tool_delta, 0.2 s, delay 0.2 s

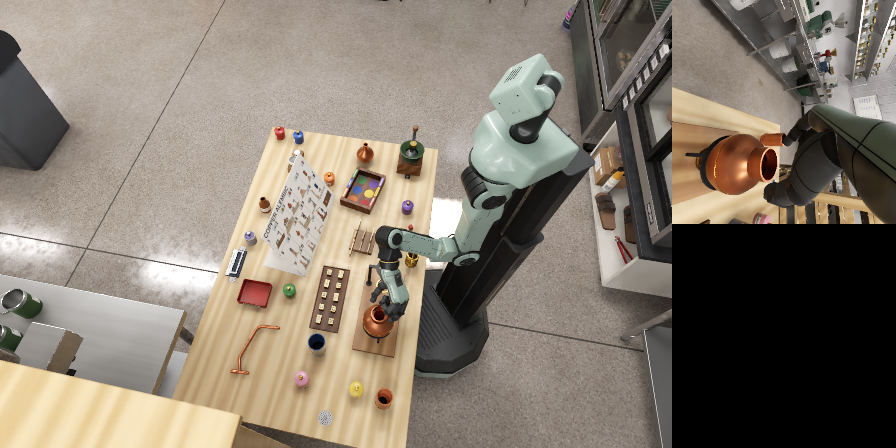R 118 1398 483, -45 82 -35, 62 1 -79, 47, tips 20 11 149, 20 101 150, 8 52 88, -13 49 78. Base. Camera 1634, -3 86 51, 100 3 0

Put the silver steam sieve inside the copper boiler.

R491501504501500501494t500506500i500494500m500501502r500500502 B500500500
